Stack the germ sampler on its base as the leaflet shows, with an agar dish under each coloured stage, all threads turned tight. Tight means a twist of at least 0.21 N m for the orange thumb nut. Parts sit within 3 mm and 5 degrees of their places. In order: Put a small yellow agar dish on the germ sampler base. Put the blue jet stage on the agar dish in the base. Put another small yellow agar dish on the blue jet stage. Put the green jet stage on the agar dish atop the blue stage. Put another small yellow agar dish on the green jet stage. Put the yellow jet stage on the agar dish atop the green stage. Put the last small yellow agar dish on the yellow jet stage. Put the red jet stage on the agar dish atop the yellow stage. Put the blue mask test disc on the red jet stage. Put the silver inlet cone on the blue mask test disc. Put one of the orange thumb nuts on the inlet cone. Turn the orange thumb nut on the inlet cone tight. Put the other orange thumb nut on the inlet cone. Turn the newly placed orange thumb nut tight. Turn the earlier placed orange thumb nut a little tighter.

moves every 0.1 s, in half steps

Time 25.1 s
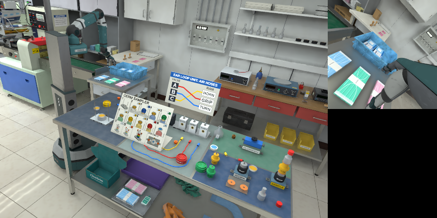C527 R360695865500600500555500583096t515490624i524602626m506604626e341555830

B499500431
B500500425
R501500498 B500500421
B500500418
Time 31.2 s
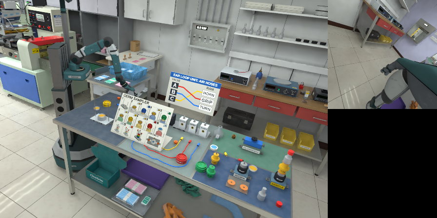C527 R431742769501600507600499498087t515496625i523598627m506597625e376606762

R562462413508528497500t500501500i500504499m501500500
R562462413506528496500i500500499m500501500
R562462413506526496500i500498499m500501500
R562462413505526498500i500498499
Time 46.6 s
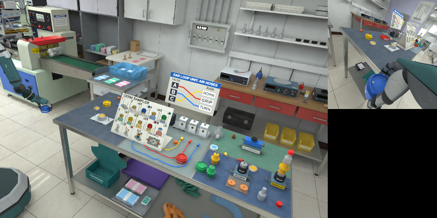C527 R284716624503594533600500490064t515500625i524578626m506579625e227584599

B500500414
B500500413
B500500412
B500500412
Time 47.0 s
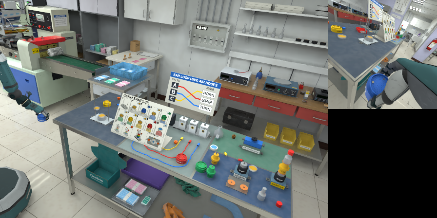C527 R293716592511594531594501466064t515500625i524578626m506579625e232584583

B500500412
B500500414
B500500417
B500500420
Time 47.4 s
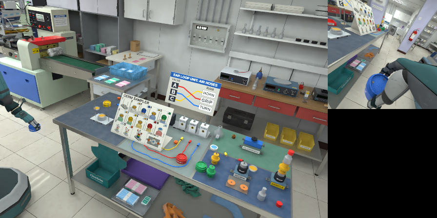C527 R294716560518594528583501444064t515500625i524578626m506579625e232584565

B500500424
B500500428
B500500433
B500500439
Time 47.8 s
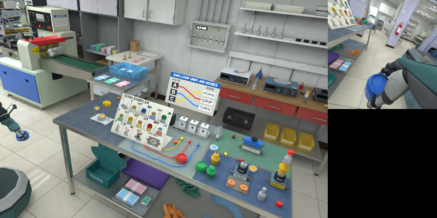C527 R288716533523594524570501428064t515500625i524578626m506579625e229584551

B500500445
R500498500 B500500452
B500500458
B500500465
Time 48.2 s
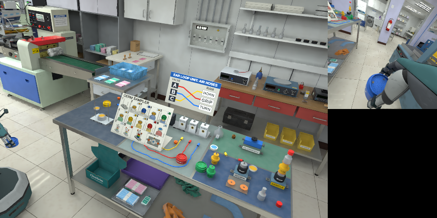C527 R282716517526594520559501420064t515500625i524578626m506579625e225584542

R500500500 B500500473
B500500482
B500500490
R501498503 B502500496
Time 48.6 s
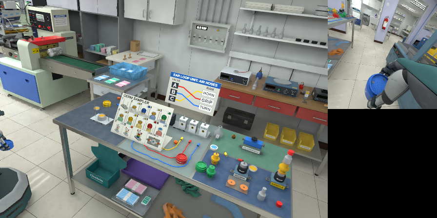C527 R279716511527594519556501417064t515500625i524578626m506579625e223584538

B507500499
B516500500
B526500500
B536500500
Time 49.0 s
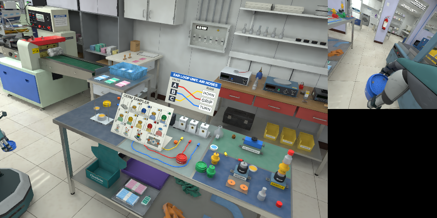C527 R286716508528594519556500417064t515500625i524578626m506579625e228584536

B544500500
B552500500
B559500500
B564500499
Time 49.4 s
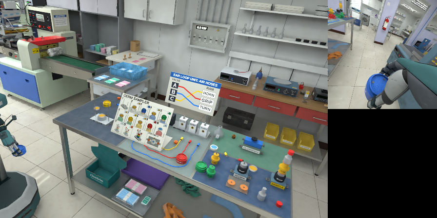C527 R307716499528594519556500417064t515500625i524578626m506579625e247584527

B568500499
B571500499
B573500499
B572500499
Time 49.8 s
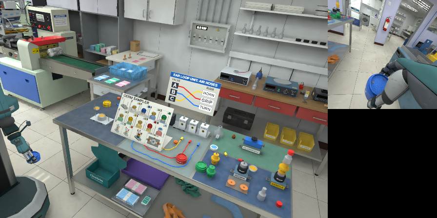C527 R334716487528594519555501417064t515500625i524578626m506579625e274584516

Rt500518500i499490498m501491499 B571500499
B568500499
B564500499
B558500500
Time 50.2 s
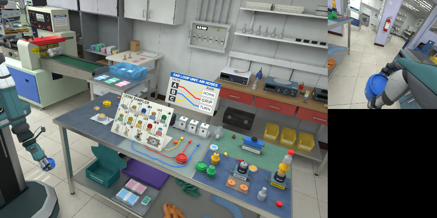C527 R359716476527594519555501417064t514500625i524578625m507579626e300584504

R497498501 B551500500
B543500500
B535500499
Rt502519501i499491499 B526500499
